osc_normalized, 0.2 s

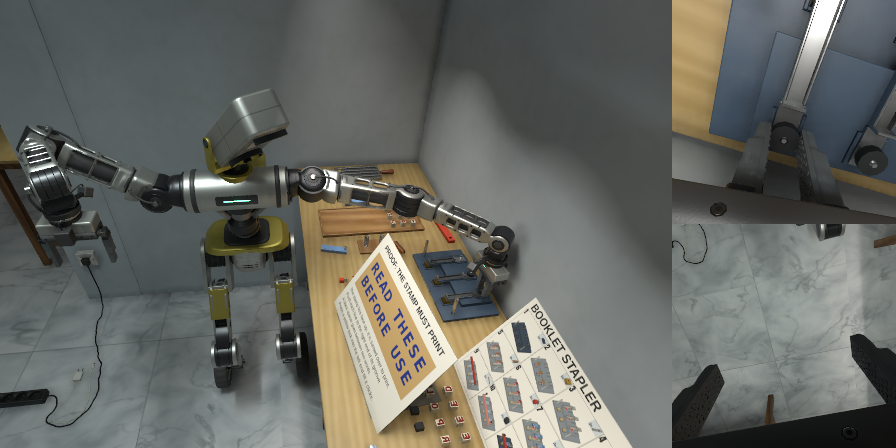R 317 -340 324, 0 0 -100, 0 100 0, 110. L 301 735 54, 0 0 -100, -100 -9 0, 23. Base. Camera 1097 106 1009, -77 14 -63, 16 99 4

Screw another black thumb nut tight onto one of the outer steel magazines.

[0.000, 0.000, 0.000, 0.000, 0.000, 0.000, -1.00, 0.000, 0.000, 0.000, 0.001, 0.001, -0.607, 0.69, 0.000, 0.000, 0.000]
